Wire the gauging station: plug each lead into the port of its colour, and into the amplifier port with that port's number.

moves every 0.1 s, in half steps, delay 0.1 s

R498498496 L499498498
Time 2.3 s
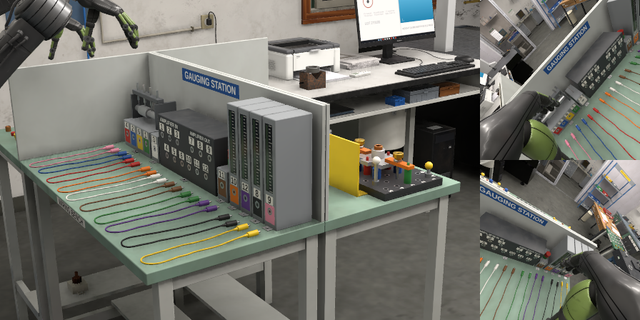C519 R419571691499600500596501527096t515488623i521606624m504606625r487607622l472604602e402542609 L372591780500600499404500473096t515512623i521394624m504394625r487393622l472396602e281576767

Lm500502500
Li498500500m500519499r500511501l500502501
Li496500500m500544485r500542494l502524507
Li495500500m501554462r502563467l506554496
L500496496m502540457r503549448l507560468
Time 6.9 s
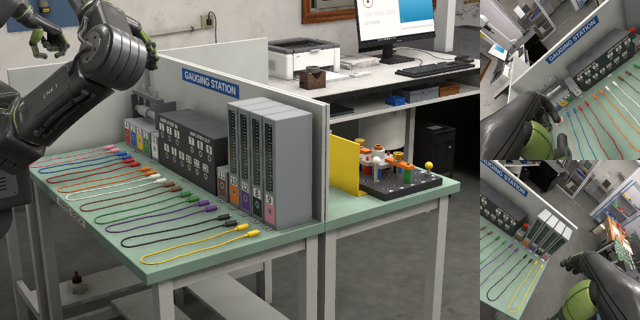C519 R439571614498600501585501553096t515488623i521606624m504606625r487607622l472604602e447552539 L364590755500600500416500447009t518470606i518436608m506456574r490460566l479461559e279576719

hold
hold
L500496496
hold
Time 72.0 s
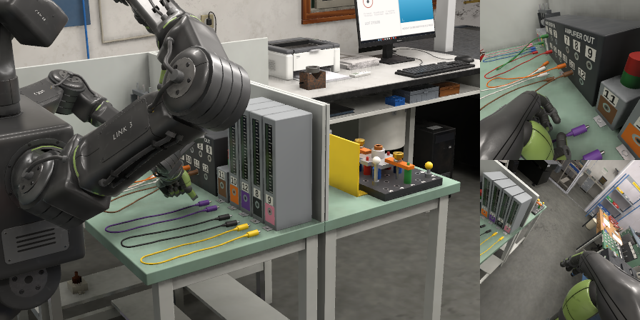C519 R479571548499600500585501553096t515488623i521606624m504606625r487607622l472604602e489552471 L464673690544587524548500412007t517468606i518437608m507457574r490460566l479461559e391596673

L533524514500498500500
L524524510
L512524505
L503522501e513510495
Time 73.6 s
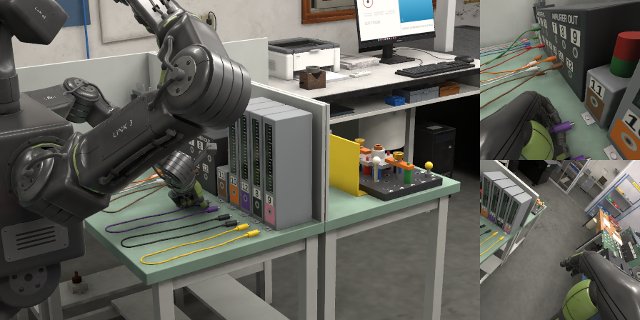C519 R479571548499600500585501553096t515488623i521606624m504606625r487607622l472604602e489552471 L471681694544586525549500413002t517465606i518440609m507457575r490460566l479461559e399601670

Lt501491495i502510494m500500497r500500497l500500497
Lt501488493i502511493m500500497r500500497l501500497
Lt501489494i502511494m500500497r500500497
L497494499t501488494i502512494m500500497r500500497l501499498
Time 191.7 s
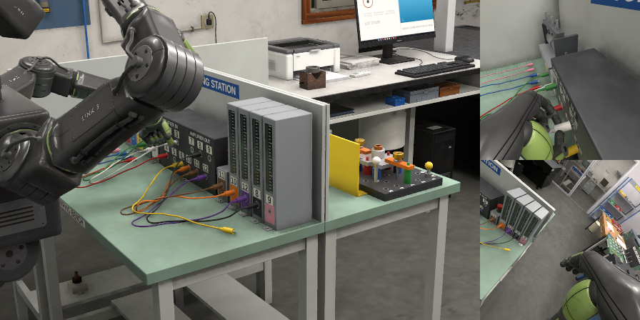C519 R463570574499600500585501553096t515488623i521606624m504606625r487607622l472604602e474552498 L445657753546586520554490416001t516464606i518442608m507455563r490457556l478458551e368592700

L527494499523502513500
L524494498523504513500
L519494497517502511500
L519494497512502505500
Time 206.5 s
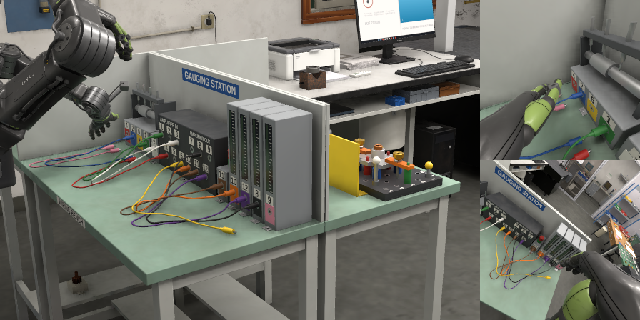C519 R421571642499600500585501552096t515488623i521606624m504606625r487607622l472604602e431552565 L400663795540588526554500416027t560398574i526360600m504353607r483363605l459385592e325593768

Lt483536514i493578521m501596482r505585497l512557510
Lt471543503i498568506m502575454r506583460l519573478
Lt472535495i501539497m502533455r505548451l514553459
Lt480523493m501506479l510519466
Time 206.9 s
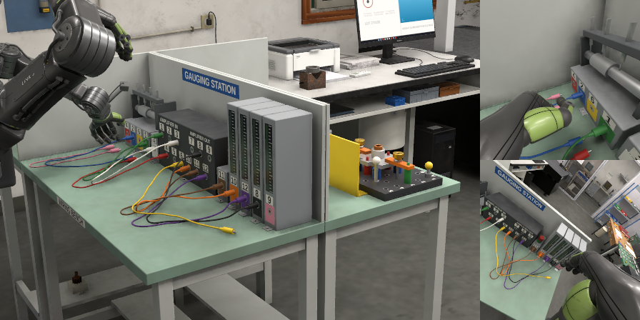C519 R421571642499600500585501552096t515488623i521606624m504606625r487607622l472604602e431552565 L400663795540588526554500416000t547425588i516425629m505441609r486433613l466426603e325593768

Lt490509497i500503499m501501493
Lt495502498i500503499r500500494l501500495
L504510498t498501499l500499496
L512532501500502500500
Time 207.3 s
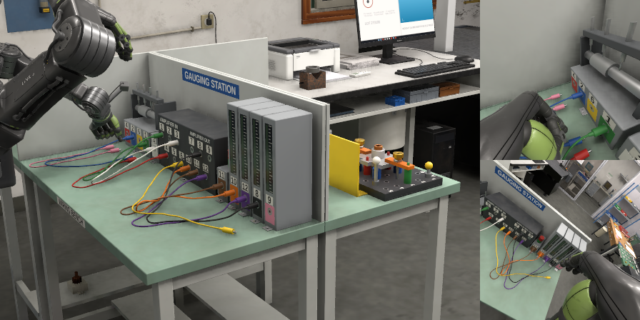C519 R421571642499600500585501552096t515488623i521606624m504606625r487607622l472604602e431552565 L400663795540588526554500416000t522454582i517451625m506457575r490460569l478462562e325593768

L516542500t499501499
L513540500
L512532496
L510524490
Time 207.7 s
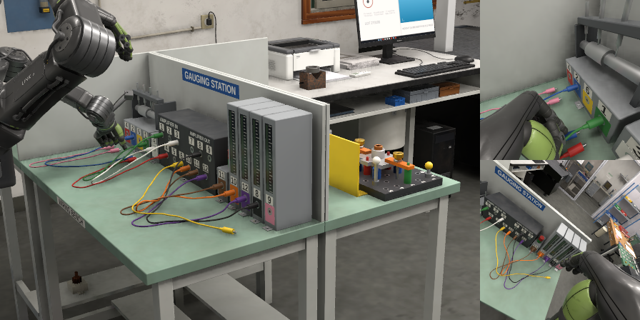C519 R421571642499600500585501552096t515488623i521606624m504606625r487607622l472604602e431552565 L403671795540588525553500415000t521456581i517453624m506457574r490460566l478461560e329597767

L509520486
L506516490
L499512498
L490506510
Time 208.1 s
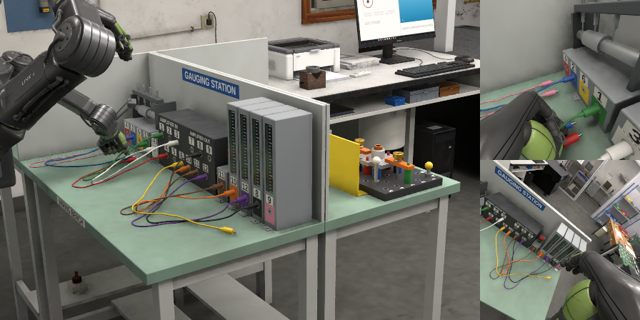C519 R421571642499600500585501552096t515488623i521606624m504606625r487607622l472604602e431552565 L405676793540588526553500415000t521456581i517453624m506457574r490460566l478461560e333599767

L484502520
L483500523e486494503
L484490517e486488503
L487474509
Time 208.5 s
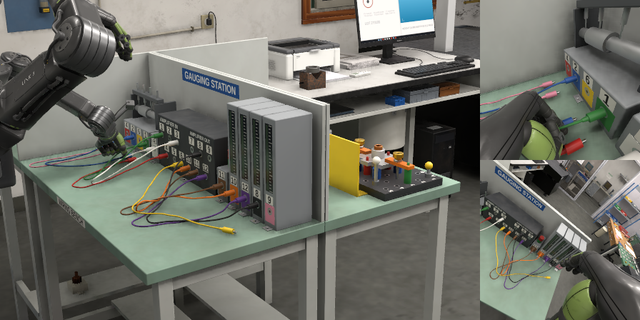C519 R421571642499600500585501552096t515488623i521606624m504606625r487607622l472604602e431552565 L403677797540588526553500415000t521456581i517453624m506457574r490460566l478461560e331599767

L484460500
L481448494
L475444495
L470452498
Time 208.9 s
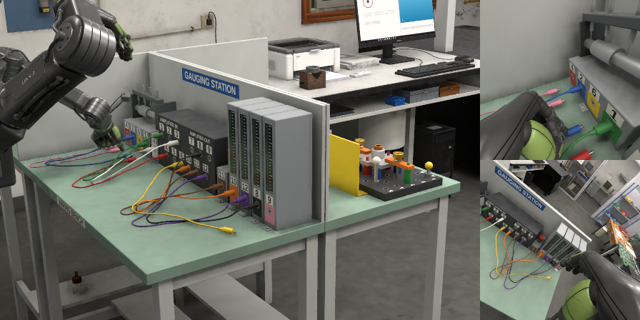C519 R421571642499600500585501552096t515488623i521606624m504606625r487607622l472604602e431552565 L399670798541588526553500415000t521456581i517453624m506457574r490460566l478461560e325595768

L472468499
L486484499
hold
hold
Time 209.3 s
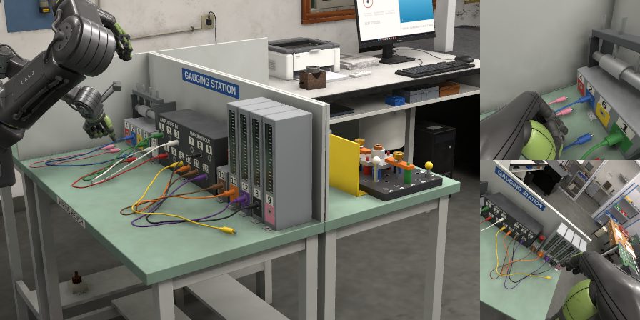C519 R421571642499600500585501552096t515488623i521606624m504606625r487607622l472604602e431552565 L394663798541588526553500415000t521456581i517453624m506457574r490460566l478461560e319593769

hold
Lt500499502i499496501
Lt499500514i498482504
Lt497516536i497461504
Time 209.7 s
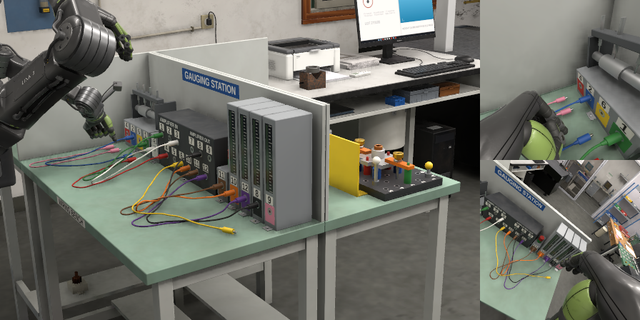C519 R421571642499600500585501552096t515488623i521606624m504606625r487607622l472604602e431552565 L395663798541588526553500415000t521456581i517453624m506457574r490460566l478461560e319593769

Lt495545541i498450500
Lt495554525i500459495l501500500
Lt498538506
Lt499518497
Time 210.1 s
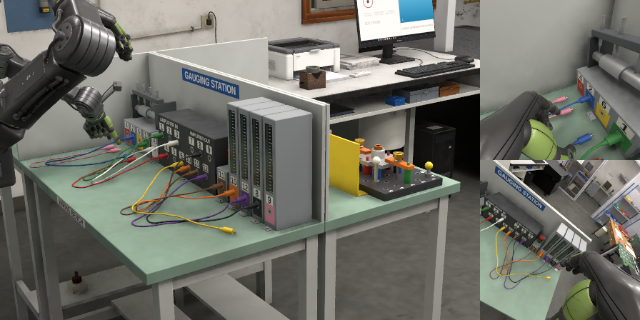C519 R421571642499600500585501552096t515488623i521606624m504606625r487607622l472604602e431552565 L394663798541588526553500415036t517484624i515409628m506457574r490460566l478461560e319593769

hold
hold
Lt500494501i500502500
L500498500t500484501i500511500
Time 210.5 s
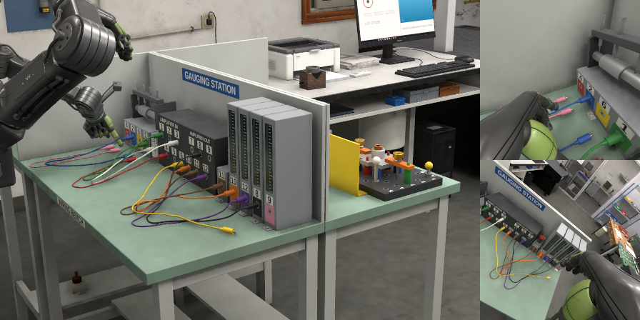C519 R421571642499600500585501552096t515488623i521606624m504606625r487607622l472604602e431552565 L394663798541588526553500415070t515512623i515399625m506457574r490460566l479461560e319593769

L502498499498500501500t500484498
Lt500487494i500506498
Lt501488486i500508487
L502498499t501490485i501511482
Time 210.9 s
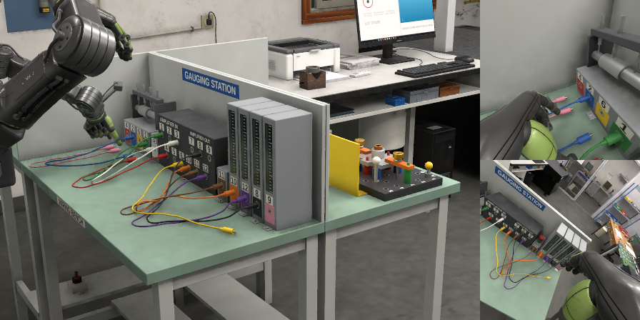C519 R421571642499600500585501552096t515488623i521606624m504606625r487607622l472604602e431552565 L395663798540588525553500415048t515496623i515410626m506457574r490460566l479461560e319593769

Lt501489489i501510485
L501498497501500502500t501488495i501509494
L501498497t501489499i501510499
L502498499498500501500t501490500i502512500
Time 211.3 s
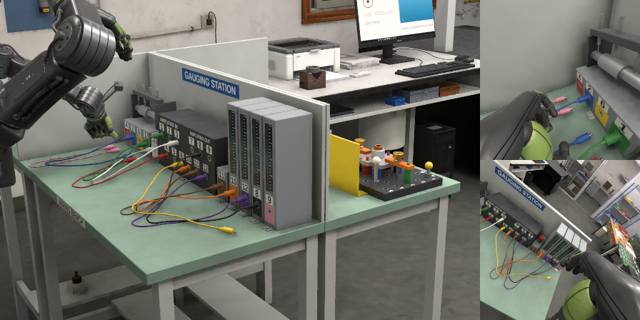C519 R421571642499600500585501552096t515488623i521606624m504606625r487607622l472604602e431552565 L395663798540588525553500415024t517479607i516425608m506457574r490460566l479461560e320593768

L502498499t500494500i500505500
L502496499i500505500
L501498497501500502500t500502499i500502499
L501498497t500499497i502509496m500500498r500500498l500500498
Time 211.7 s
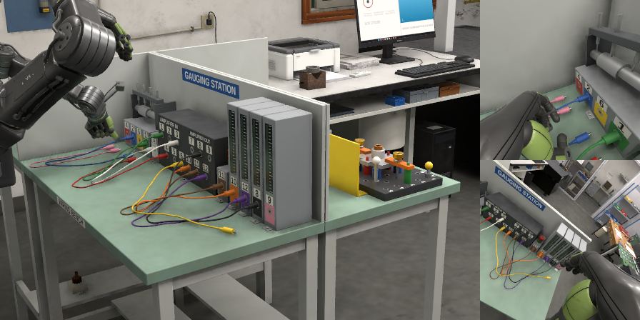C519 R421571642499600500585501552096t515488623i521606624m504606625r487607622l472604602e431552565 L396663798539589524553500415010t517470607i517434608m506457574r490460566l479461560e320593768

L501498497t500499500i500502500m500499500r500499500l501500500
L502498499498500501500t501495498i501505498m500500499r500500499l500500499
Lt500499501i499497502m500500501r500500501l500500501
hold
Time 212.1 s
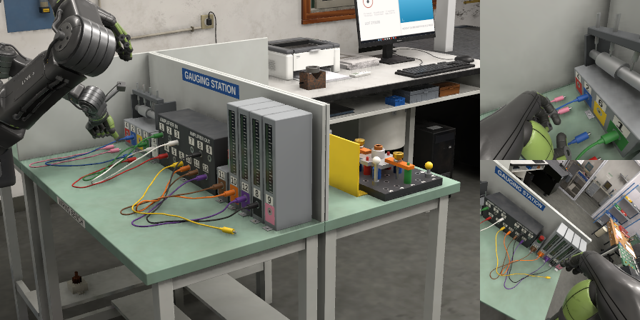C519 R421571642499600500585501552096t515488623i521606624m504606625r487607622l472604602e431552565 L396663798538589524553500415006t517468605i518440607m507456573r490460566l479461559e321593768

L501496497
L502496499
L502498499
L502498499499500503500
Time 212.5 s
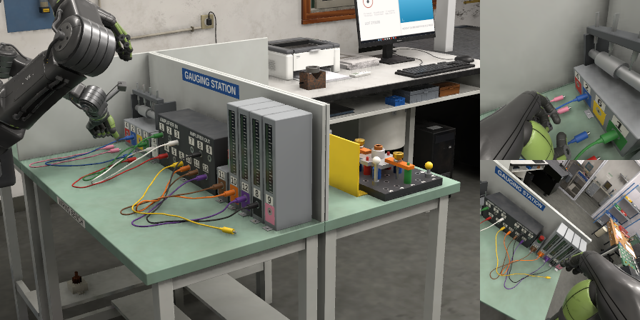C519 R421571642499600500585501552096t515488623i521606624m504606625r487607622l472604602e431552565 L397663798538589524553500415006t517468606i518438608m507457574r490460566l478461559e322593768

hold
L502496499
L501498497
L501498497
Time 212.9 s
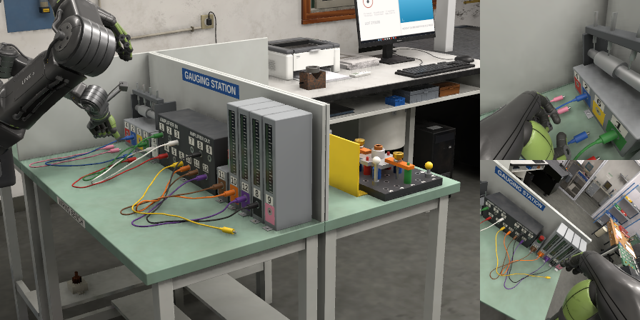C519 R421571642499600500585501552096t515488623i521606624m504606625r487607622l472604602e431552565 L397664798537590523553500415006t517468606i518437608m507457574r490460566l478461560e323593768

L501498497
hold
hold
hold
L496508502501508497500t500502500i500498500
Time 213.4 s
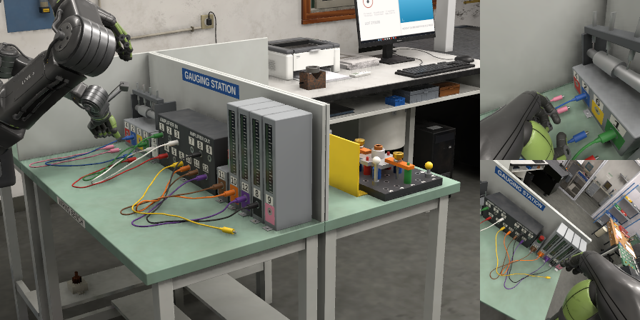C519 R421571642499600500585501552096t515488623i521606624m504606625r487607622l472604602e431552565 L398664798537590523553500415006t517468606i518437608m507457574r490460566l478461560e323593768

L495520503503516496500
L494528506502522495500
L494530506503524494500
L495528503503522494500
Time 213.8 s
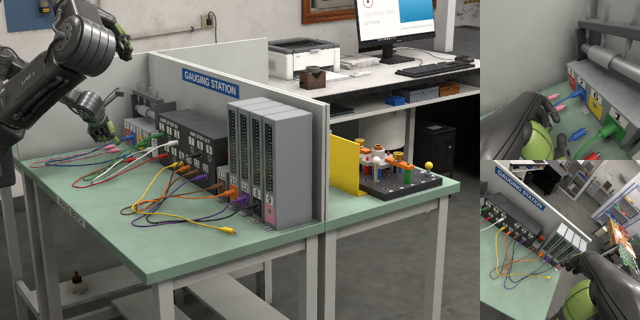C519 R421571642499600500585501552096t515488623i521606624m504606625r487607622l472604602e431552565 L397668799543588519542500409009t517470606i518436608m507457574r490460566l478461560e319594769

L497520499502518495500
L499510498501510497500
hold
hold
